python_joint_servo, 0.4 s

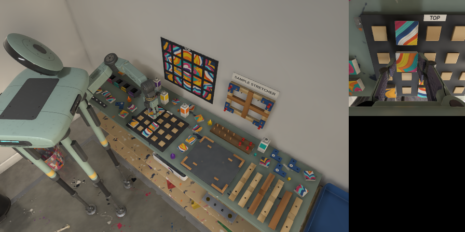R joints 30 107 86 106 73 89 -100, 268 -475 54, -1 0 -100, -59 -81 0, 49. Torso joints 607. Base. Camera -666 -728 1162, 63 7 -77, 7 -100 -4
arm.servo_j([0.522, 1.863, 1.494, 1.848, 1.266, 1.558, -1.747])
arm.gripper.move(0.049)
torso.move(0.607)
base.move(0.000, 0.000, 0.000)

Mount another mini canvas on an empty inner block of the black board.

arm.servo_j([0.528, 1.862, 1.504, 1.848, 1.272, 1.557, -1.751])
arm.gripper.move(0.041)
